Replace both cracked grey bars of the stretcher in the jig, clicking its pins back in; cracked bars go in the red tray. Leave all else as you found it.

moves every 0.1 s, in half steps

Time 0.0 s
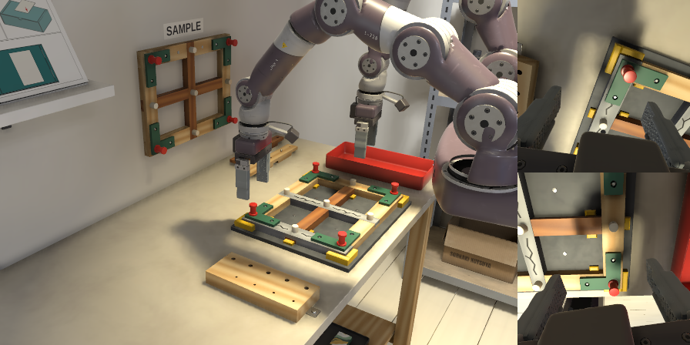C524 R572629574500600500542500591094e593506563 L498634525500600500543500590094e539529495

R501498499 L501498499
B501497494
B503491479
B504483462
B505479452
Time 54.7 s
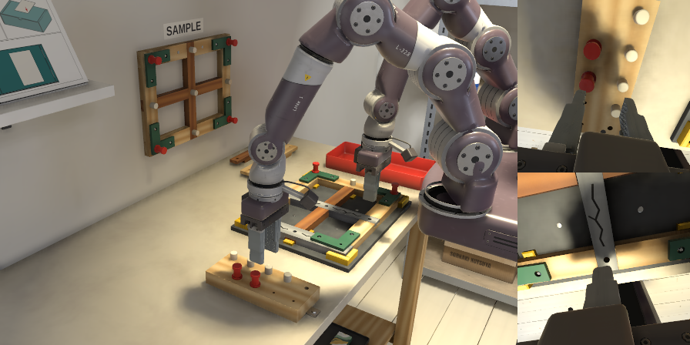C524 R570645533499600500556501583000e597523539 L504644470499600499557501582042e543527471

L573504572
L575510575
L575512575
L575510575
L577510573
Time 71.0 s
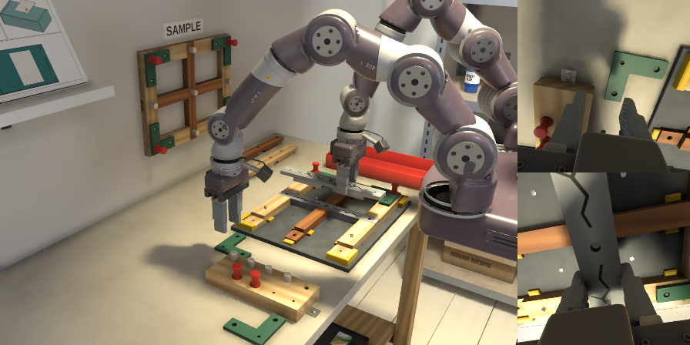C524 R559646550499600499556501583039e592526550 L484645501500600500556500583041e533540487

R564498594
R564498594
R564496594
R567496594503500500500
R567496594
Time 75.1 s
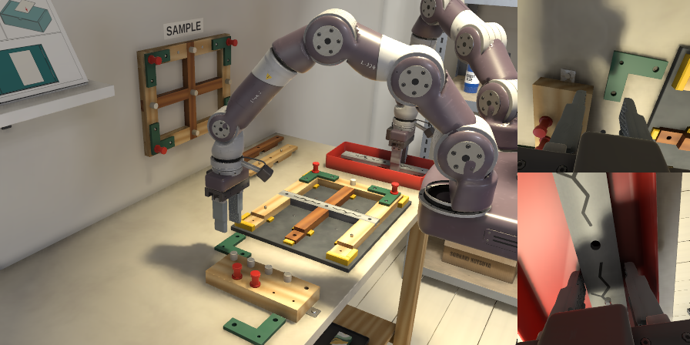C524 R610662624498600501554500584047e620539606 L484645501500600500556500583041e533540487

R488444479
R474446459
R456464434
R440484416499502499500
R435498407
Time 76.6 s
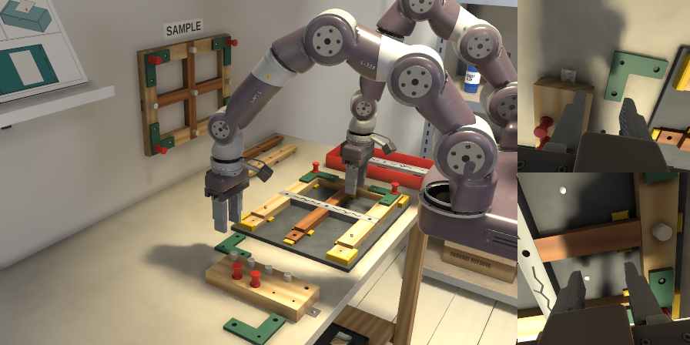C524 R564653561500600501556499583047e591530558 L484645501500600500556500583041e533540487

R436498406499502501500
R444500417
R458500437
R476498464
R493498487
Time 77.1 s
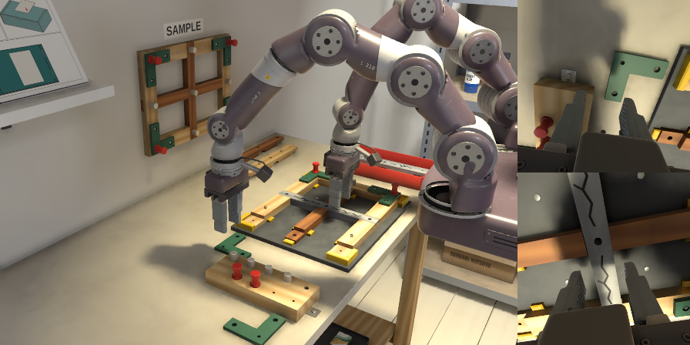C524 R553652545500600501556499583047e587533546 L484645501500600500556500583041e533540487

hold
hold
hold
hold
R501520501
R500540503499498499500
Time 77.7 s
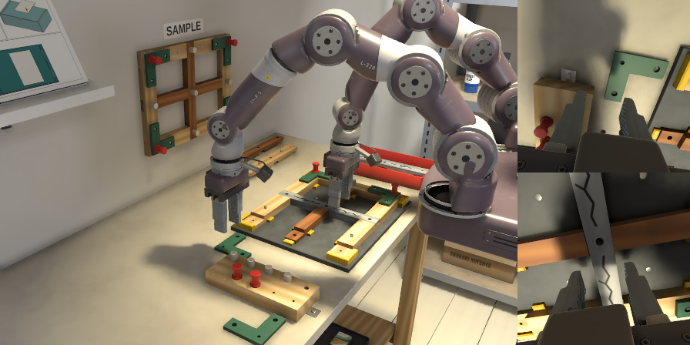C524 R553654545500600500556500583047e586534546 L484645501500600500556500583041e533540487

R500546503
R501540501
R503524500
R503508500
hold
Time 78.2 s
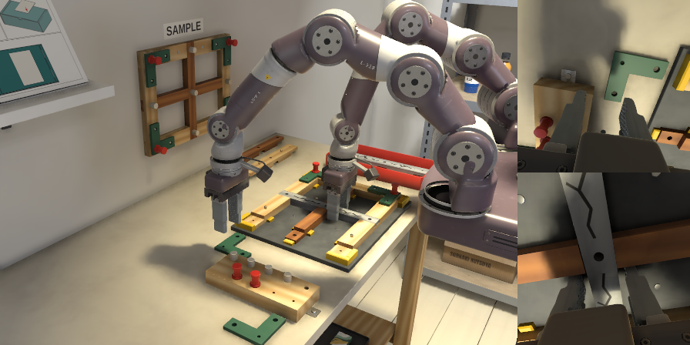C524 R553663545501600500556500583047e581541546 L484645501500600500556500583041e533540487

R501498501500500500460
R501498501500500500460
R503498500500500500461
R503498500
hold
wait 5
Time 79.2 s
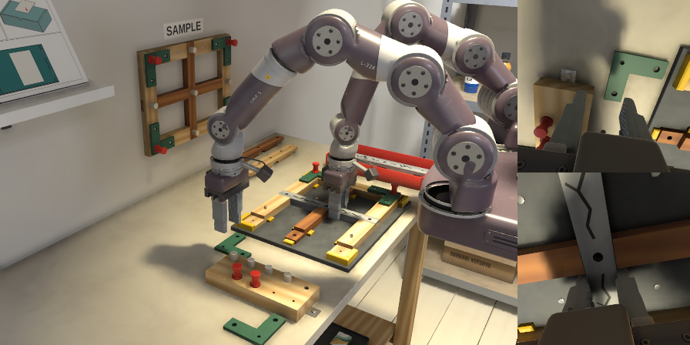C524 R553663545501600500556500583029e581541546 L484645501500600500556500583041e533540487

R504476501
R504454501
R504442504
R508442511
R524448533
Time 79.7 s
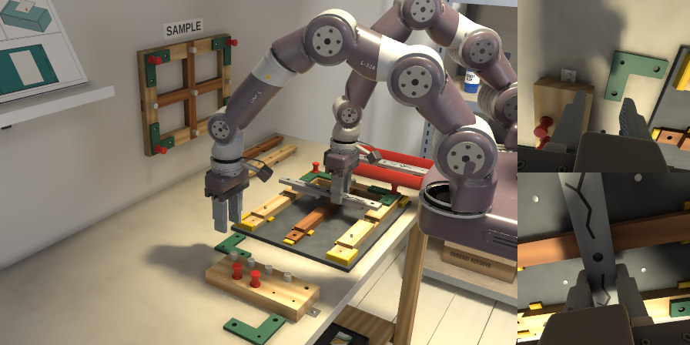C524 R554651547500600500556500583029e587533547 L484645501500600500556500583041e533540487

R540460556
R554478576
R561492588
R564500594
R565502593501498499500
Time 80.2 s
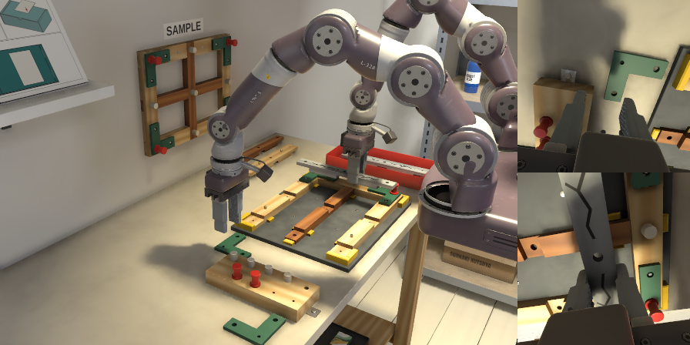C524 R568647568500600499555501583029e596526560 L484645501500600500556500583041e533540487

R565502593
R567502594
R567500594
R567500594
R565502593e532500564 Le499504501
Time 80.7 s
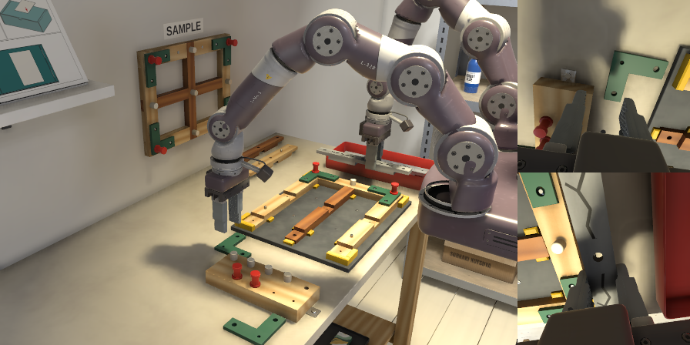C524 R584647592500600498555501584029e605525576 L484645501500600500556500583041e533540487

R565502596504498499500
R567500594
R564502591
R551514573501500499500
R536526549
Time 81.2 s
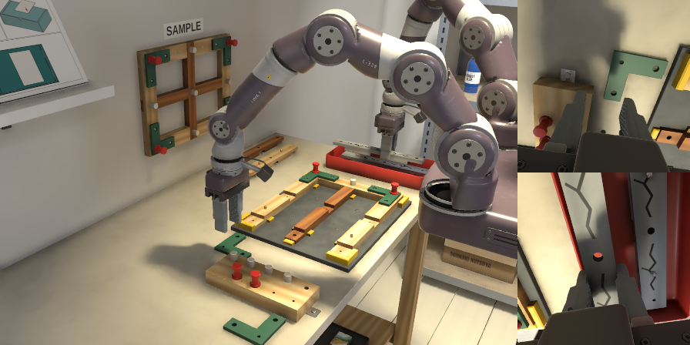C524 R598650613500600499554501584029e614527591 L484645501500600500556500583041e533540487

R518520524
R506508509
hold
hold
hold
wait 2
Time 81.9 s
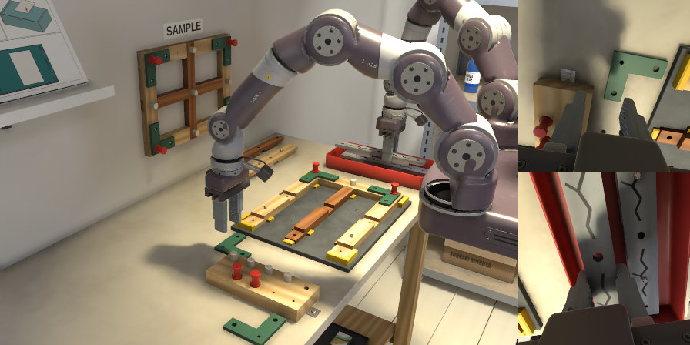C524 R600652615501600500554500584029e615529594 L484645501500600500556500583041e533540487

hold
hold
R500516494500498500500e494516500
R500536492501498499500
R502548493503498500500
R500548497
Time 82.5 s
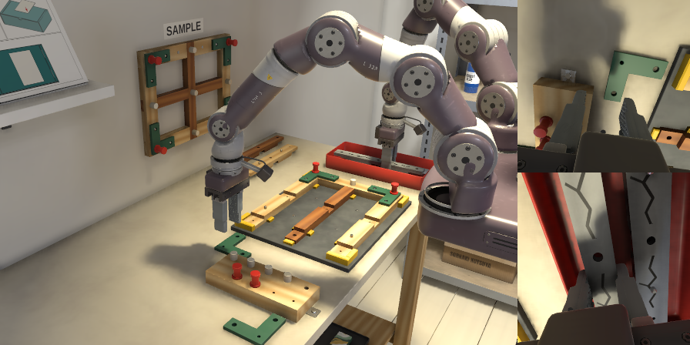C524 R599659614501600500553499585029e612534596 L484645501500600500556500583041e534541487

R501542499
R503532500
R503516500
hold
hold
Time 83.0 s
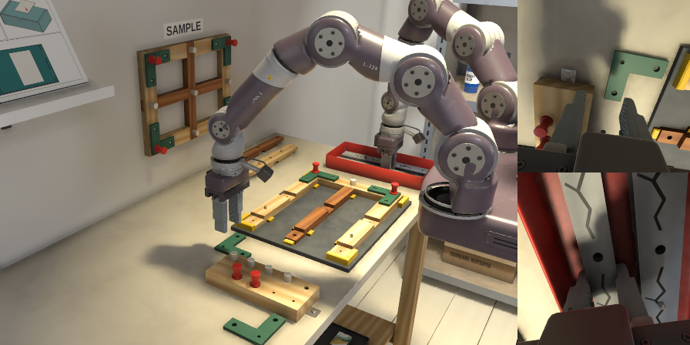C524 R599664614501600501553499585029e610540599 L484645501500600500556500583041e533541487

hold
R501506499500500500510
R501506499500500500508
hold
hold
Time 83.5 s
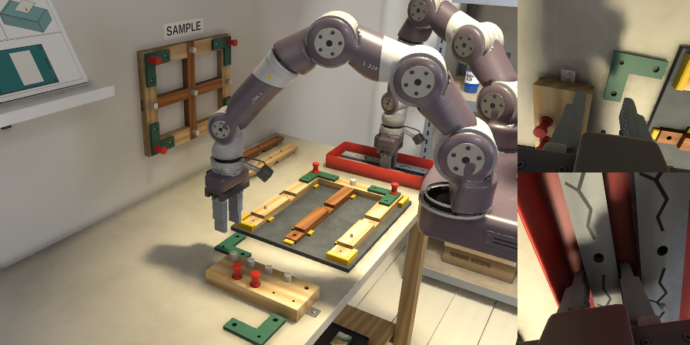C524 R599665614501600500553499585037e610540599 L484645501500600500556500583041e534541487

R503496500
R503480500
R501460499
R501448499
R501444499
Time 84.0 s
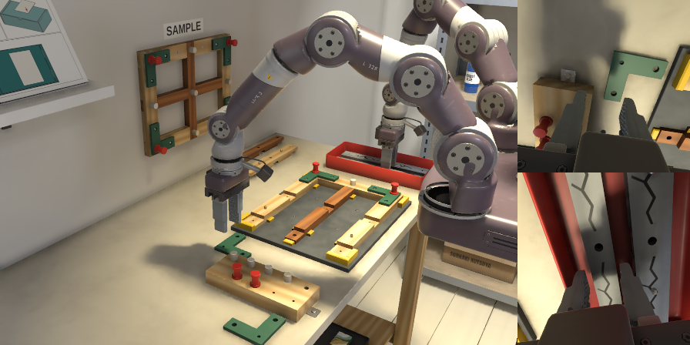C524 R599657614501600501553499585037e612535596 L484645501500600500556500583041e534541487

R496442501
R486444505501500501540
R459458518503502506540
R432474527506502509540
R410492534507500510515
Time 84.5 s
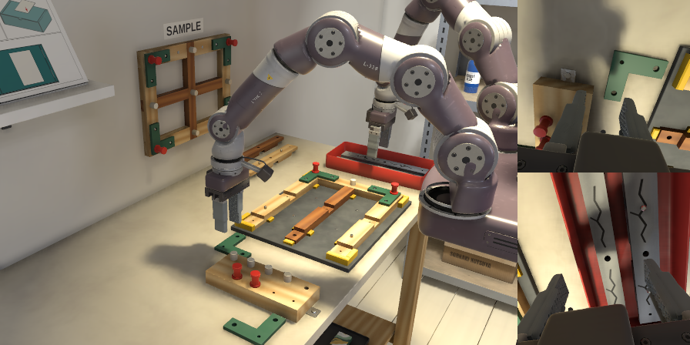C524 R589647618497600504554499584092e614528590 L484645501500600500556500583041e534541487

R402502537506500511500
R399506540507502513500
R402508540508502514500
R399508540508500514500
R399508540508500514500
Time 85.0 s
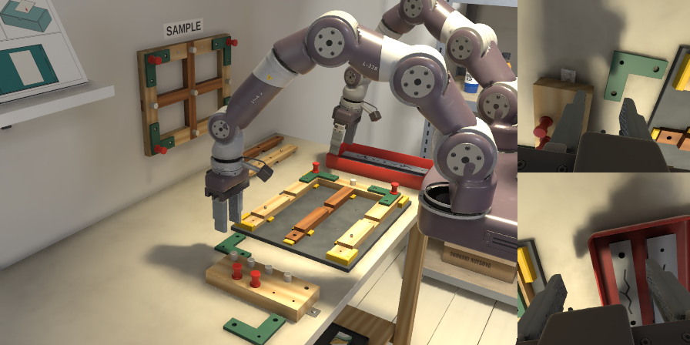C524 R565649628488599509554499584092e603537592 L484645501500600500556500583041e534541487

R400508541508502514500
R399508543508502514500
R400508541508502514500
R398508541510500516500
R399508540510500516500
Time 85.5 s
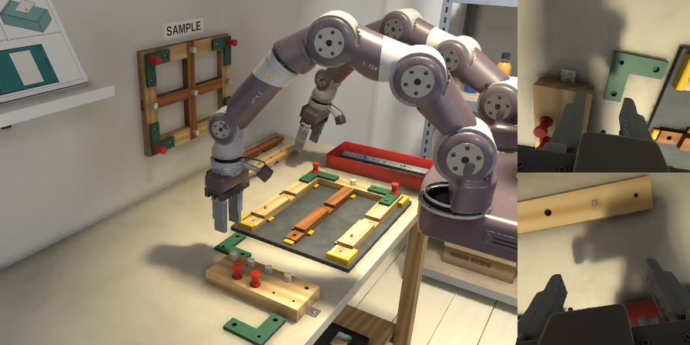C524 R535651640476596516555500583092e593551595 L484645501500600500556500583041e534541487

R402508540508502514500
R419506534507502513500
R436504526507500510500
R464502515
hold
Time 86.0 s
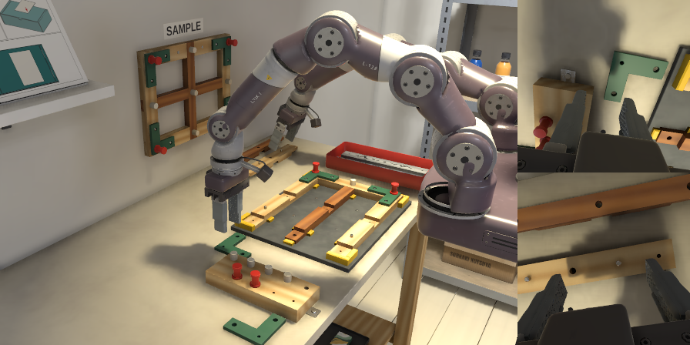C524 R519653646470593520556500583092e586567596 L484645501500600500556500583041e534541487

hold
hold
hold
hold
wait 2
R491510506501500504500
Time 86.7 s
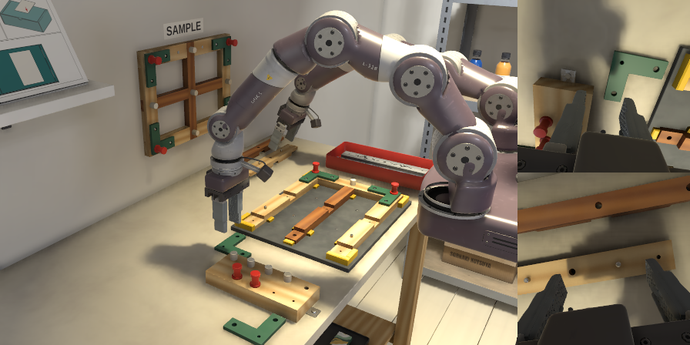C524 R518653646469593521556500583092e586567596 L484645501500600500556500583041e534541487

R480522511503500506500
R477530511504500504500
R482530507
R490526504503500503500
R499522501
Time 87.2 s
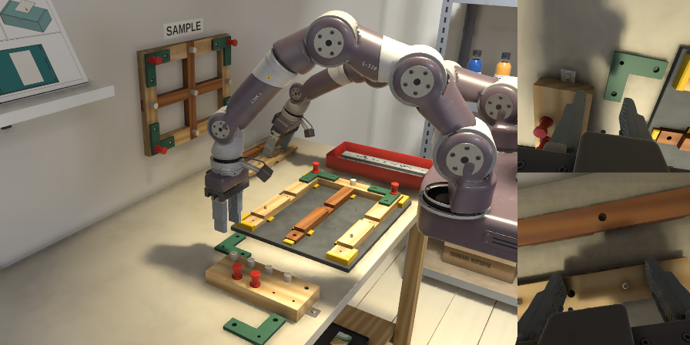C524 R513660649466591523556500583092e584578597 L484645501500600500556500583041e534541487

R503512500
R504514499
hold
hold
R517514489496500493500
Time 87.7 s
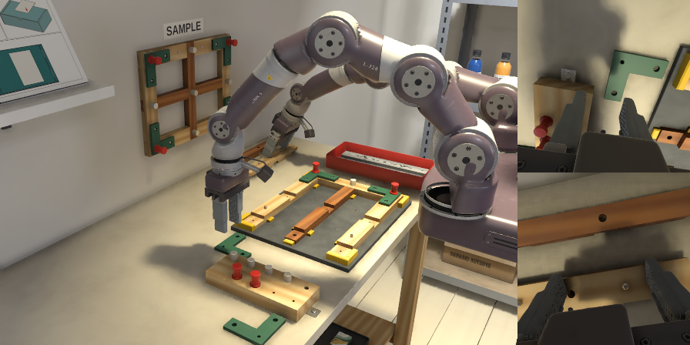C524 R514660649465591523556500583092e584579597 L484645501500600500556500583041e533541487

R530516482490500487500
R543516475489500483500
R548516470489500483500
R551516467489500483500
R553516468489500483500
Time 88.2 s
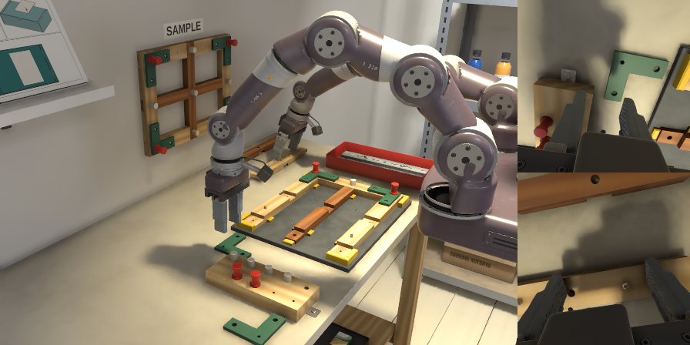C524 R523661643476596516556500583092e585573597 L484645501500600500556500583041e534541487

R554516467489500483500
R554516467490500484500
R550516471490500484500
R546516472489500483500
R541516476489500483500
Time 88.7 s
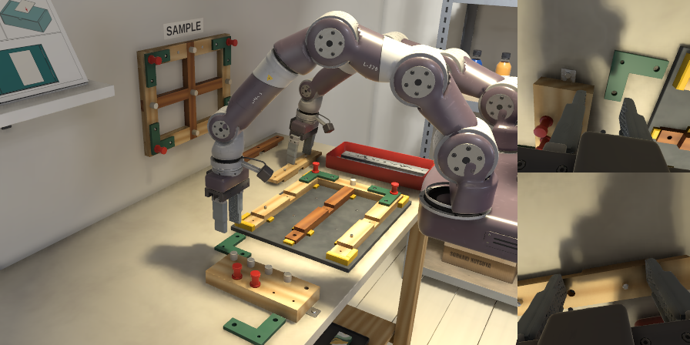C524 R534661636488599507556500583092e586566596 L484645501500600500556500583041e533541487

R537512478492502486500
R530498482493502490500
R521480488497500494470
R520466489
R521464485
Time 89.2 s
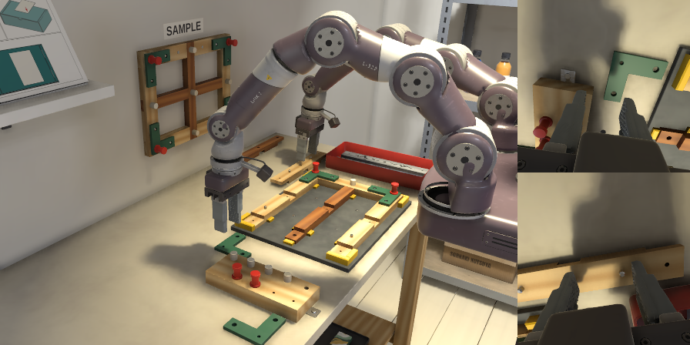C524 R539658633494600504556500583062e588561595 L484645501500600500556500583041e534541487

R517478489
hold
hold
R501500499
R503498497500494500500
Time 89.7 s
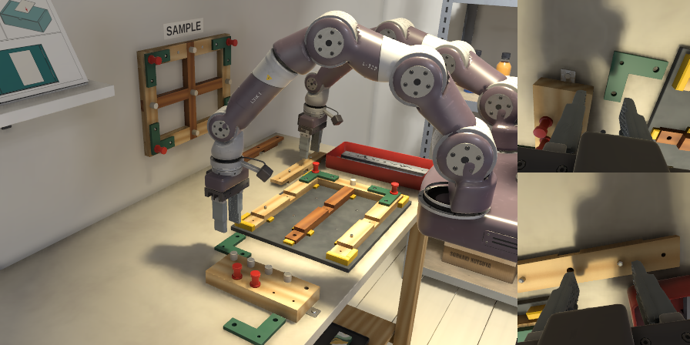C524 R541656632494600504556500583062e589557594 L484645501500600500556500583041e534541487

R503498497501470499500
R501498499503442497500
R500500500504416496500
R503500500504400496500
R503498500507394496500
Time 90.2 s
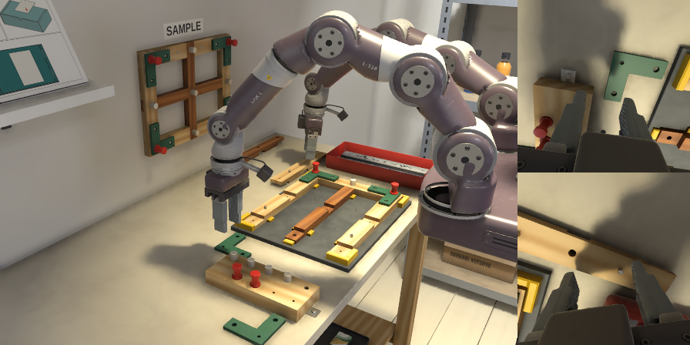C524 R541656631494600503493497600062e589558595 L484645501500600500556500583041e534541487

R503496500507394496500
R501498499507398496500
R501498499504406496500
R501498499504424496500
R503498500504446499500
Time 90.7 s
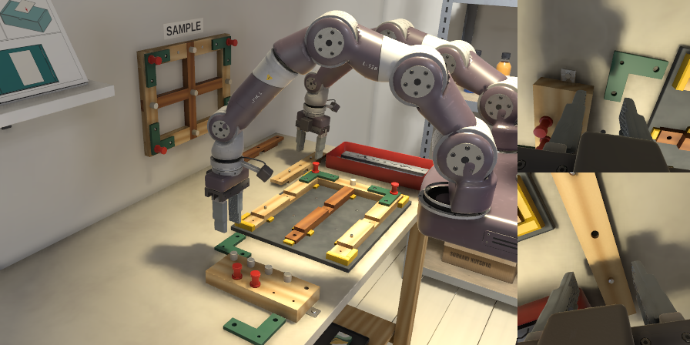C524 R541656631495600504422494563062e589558594 L484645501500600500556500583041e534541487

R501498499503472500500
R501498499500490500500
hold
hold
R499518501
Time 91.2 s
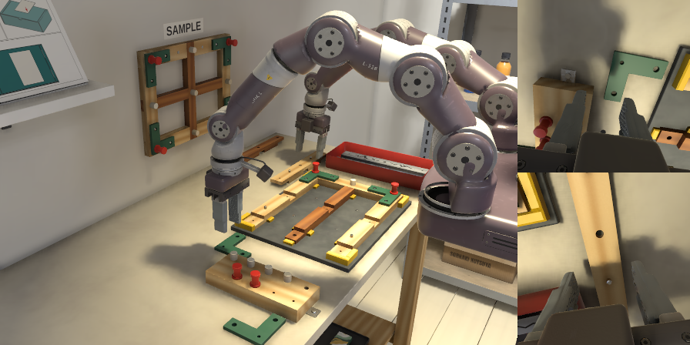C524 R541656631494600503417493556062e589557594 L484645501500600500556500583041e534541487

R496536504501502501500
R497544503
R499540501
R501524499
hold
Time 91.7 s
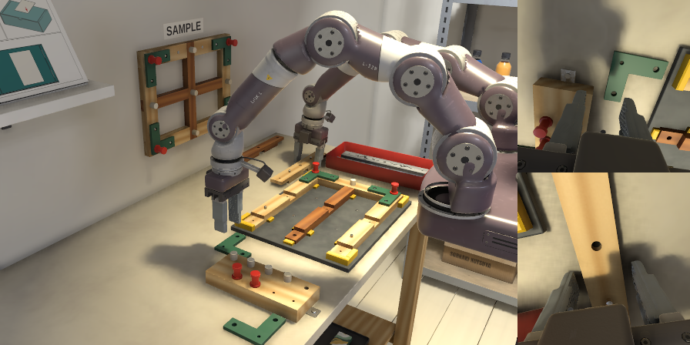C524 R540665632494600504418493557062e587565596 L484645501500600500556500583041e534541487

hold
R503498500500500500460
R503498500500500500460
R501498499500500500460
R501498499500500500490
R501498499500500500490
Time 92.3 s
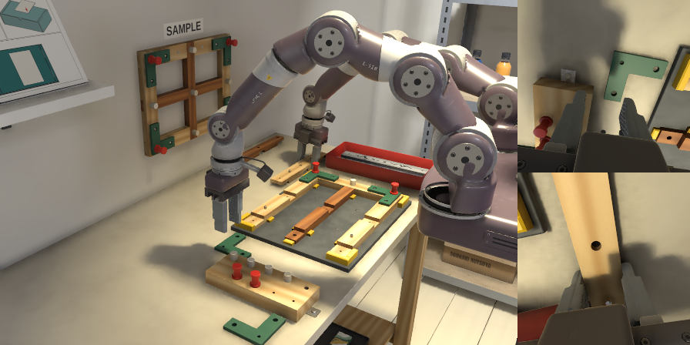C524 R540665632494600504418493557039e587565596 L484645501500600500556500583041e534541487

R503498500500500500490
hold
hold
R501498499
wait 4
R501498499
hold
hold
R501478499
R501456499
R501442499
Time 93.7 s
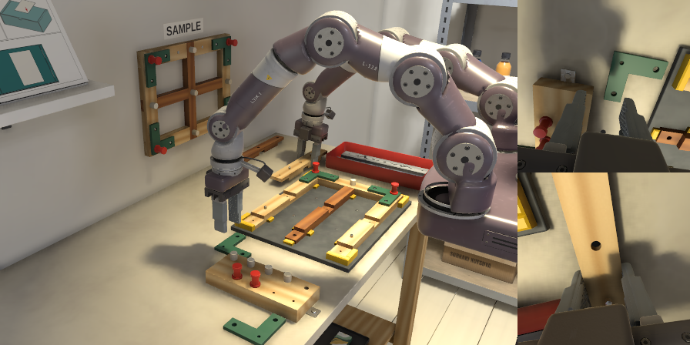C524 R540661632494600504418493556039e587562595 L484645501500600500556500583041e534541487

R503444497
R503444500
R501444499
R503442494500502500500
R502442484500506500500
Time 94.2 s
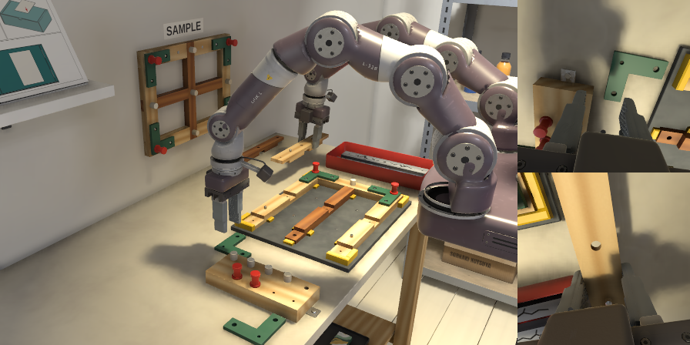C524 R540647631494600504418493557039e590552593 L484645501500600500556500583041e534541487

R499452456500516500500
R497472428499526499500
R496490409499532499500
R494504402497536500500
R494510400497536500500
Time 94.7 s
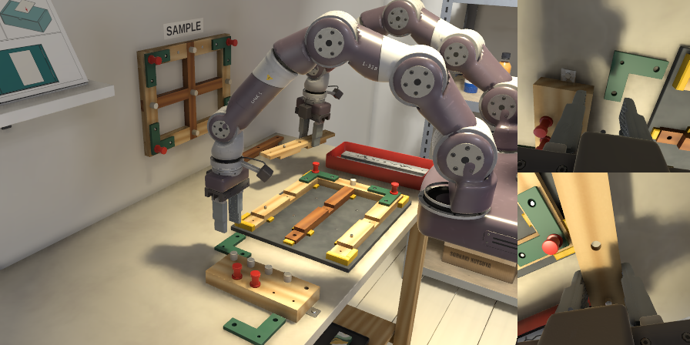C524 R539641614496600505434493574039e590542582 L484645501500600500556500583041e534541487

R496512398496536499500
R497510400496536499500
R496510398497536500500
R496510398497536500500
R496512401496536501500
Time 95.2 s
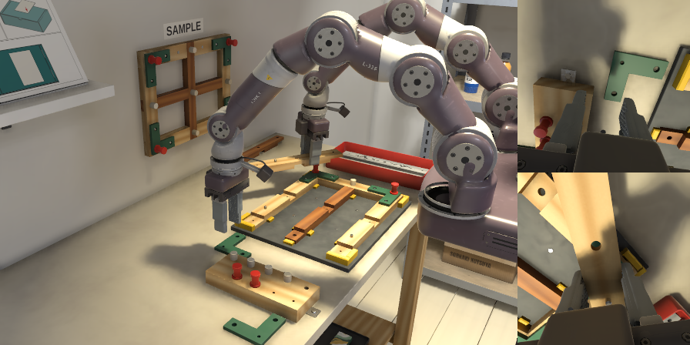C524 R537644587499600505462495592039e587539568 L484645501500600500556500583041e534541487

R494512400496538501500
R494512400496538501500
R494510400497536500500
R496510398496536501500
R496510401496536501500
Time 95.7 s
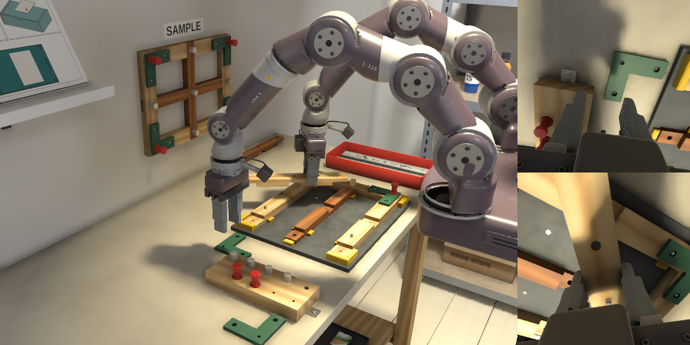C524 R536647563500600504492496600039e584539554 L484645501500600500556500583041e534541487

R496510401496536501500
R496510401496536501500
R494510400496536501500
R493510398496536501500
R493510398496536501500
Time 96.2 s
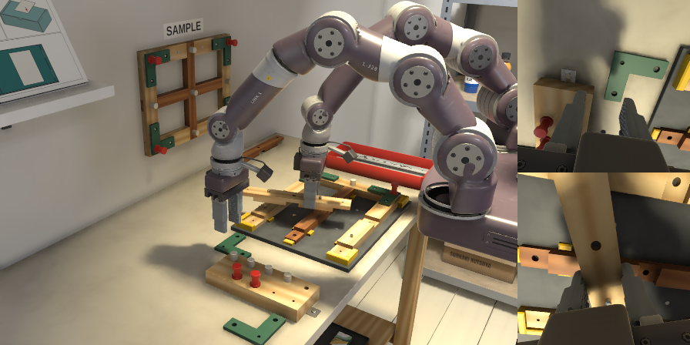C524 R534651535500600502528498596039e582542540 L484645501500600500556500583041e534541487

R494510400497536503500
R496510401497536503500
R495508418497530503500
R497506436497524503500
R499504465499514501500
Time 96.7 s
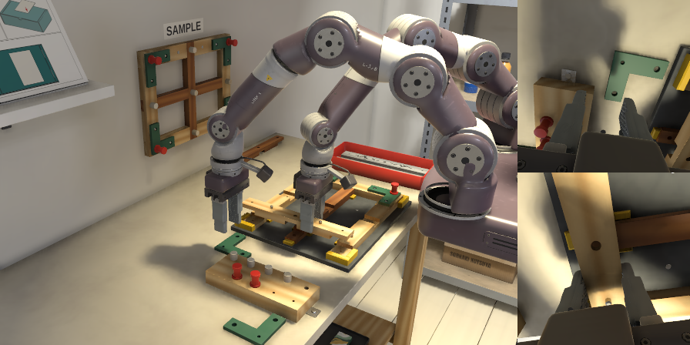C524 R533653512499600501554500584039e581547527 L484645501500600500556500583041e534541487

hold
R501496499
hold
R501500501
R503516503503500497500
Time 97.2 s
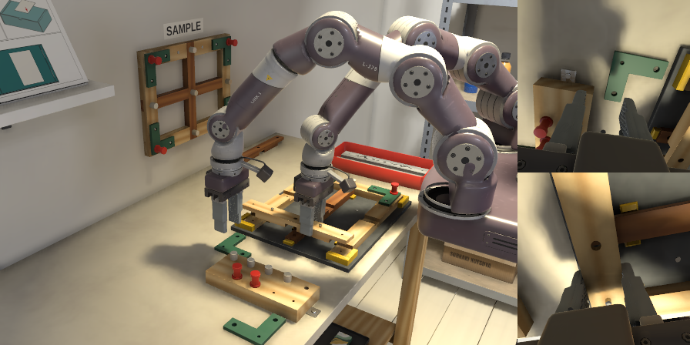C524 R533654510499600500556500583039e581548526 L484645501500600500556500583041e534541487

R503530503507498493500
R503530503
R503522500
R503520500
R503516500
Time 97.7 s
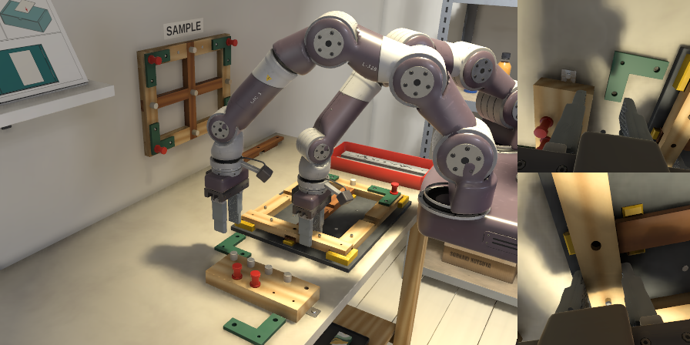C524 R533661511503600503555496583039e578554525 L484645501500600500556500583041e534541487

R501510501
hold
hold
hold
R503500500501500501517
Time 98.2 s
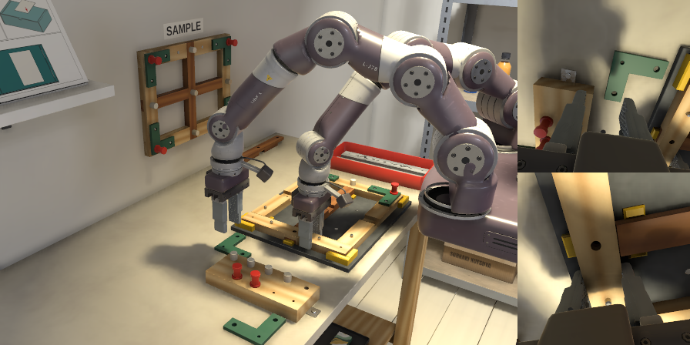C524 R533662511503600503556496583039e578555525 L484645501500600500556500583041e534541487

hold
hold
hold
R503486503
R503466503
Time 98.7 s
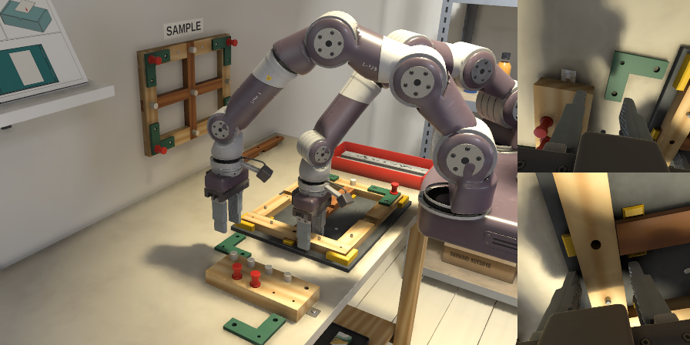C524 R533661511502600504556496583056e578554525 L484645501500600500556500583041e534541487

R500450514501500501500
R494442534503500503500
R489454561506500509536
R482476587507500513500
R479494607510500516500
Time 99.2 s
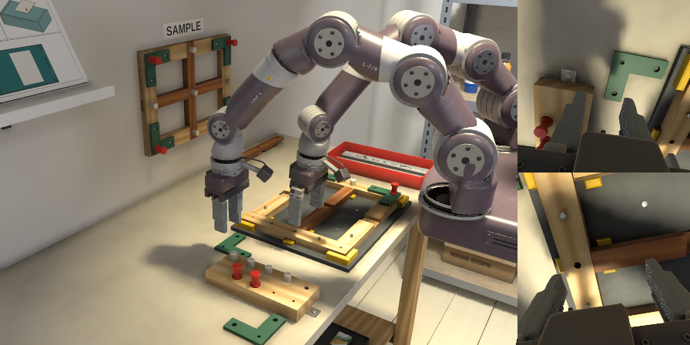C524 R529651525495600507556497583092e581545531 L484645501500600500556500583041e534541487

R476500613511500517500
R476500613511500517500
R476500613511500517500
R477502611513500516500
R476502613513502516500
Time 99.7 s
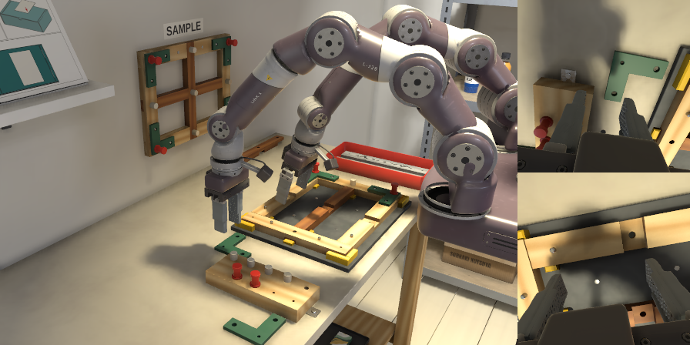C524 R522651555481597516556497583092e581544545 L484645501500600500556500583041e534541487

R477500614511502517500
R477500614511500517500
R477498614511500517500
R476498616512500519500
R474498614512500519500
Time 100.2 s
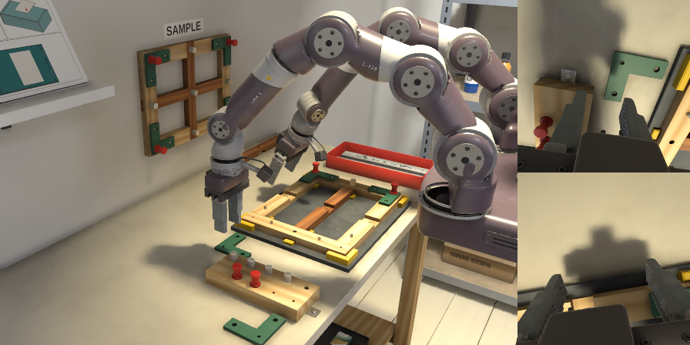C524 R515652584467591525557499582092e581547560 L484645501500600500556500583041e534541487

R476500613511500517500
R476498616511500517500
R476498616511500517500
R477498614511500517500
R476498616512500519500
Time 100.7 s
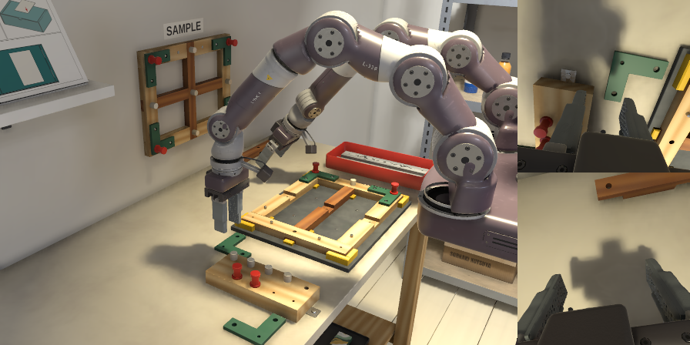C524 R509652610455584531556499583092e582555574 L484645501500600500556500583041e534541487

R476498613512500519500
R476496613511500517500
R479496607511500517500
R482498593510500516500
R482496582508500511500
